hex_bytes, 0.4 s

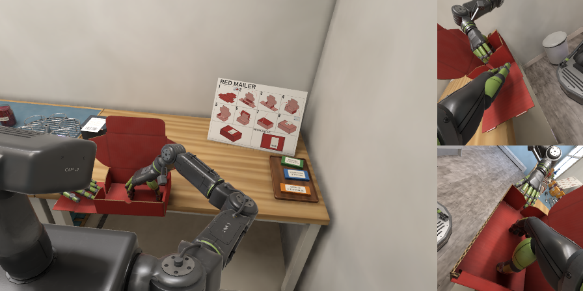R -217 751 725, -1 100 1, -100 -1 3, 80, tips 16 -3 124, 21 92 126, 4 93 125, -13 95 122, -27 95 107. L -473 771 705, 13 99 -1, -99 13 -1, 28, tips 56 -104 74, 27 -141 100, 4 -153 102, -17 -145 98, -40 -123 85. Base. Camera 1587, 4 57 82, 100 -7 0

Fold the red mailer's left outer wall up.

8098037FB8008008003018007EB7F67F4808800800800800800800800800800800A94AFE74883F789508B568008008008017FF7F4800800800800800800800800800800800800
